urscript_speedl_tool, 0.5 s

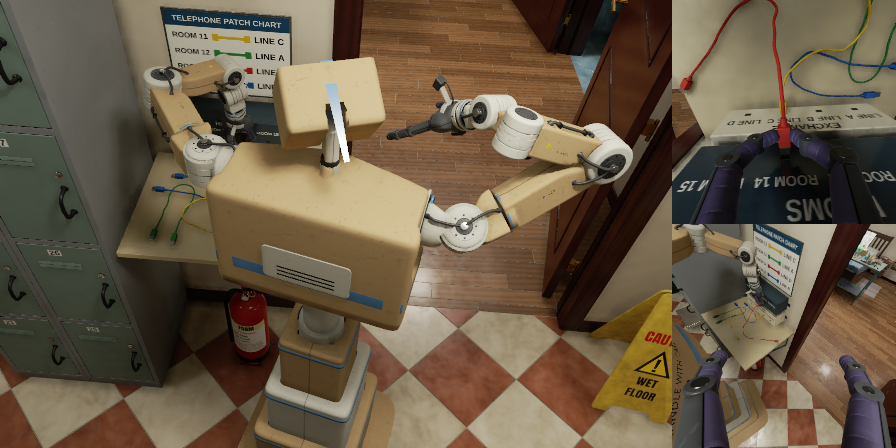R 214 796 1031, -45 60 66, 77 -12 63, 126, tips 0 -74 146, 0 74 147. L -246 1198 1392, 0 98 19, -100 -1 8, 9, tips 0 14 146, 0 -12 146. Base. Camera 1383, 3 74 67, 100 -4 0

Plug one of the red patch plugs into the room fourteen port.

speedl(in_tool([0.000, 0.000, 0.000, 0.00, 0.00, 0.00]), a=5) # right
rq_move(0) # right
set_thumb([0.000, 0.000, 0.000]) # right
set_index([0.000, 0.000, 0.000]) # right
speedl(in_tool([-0.016, -0.001, -0.001, 0.00, 0.00, 0.00]), a=5) # left
rq_move(255) # left
set_thumb([0.000, 0.000, 0.000]) # left
set_index([0.000, 0.000, 0.000]) # left
set_base([0.000, 0.000, 0.000])
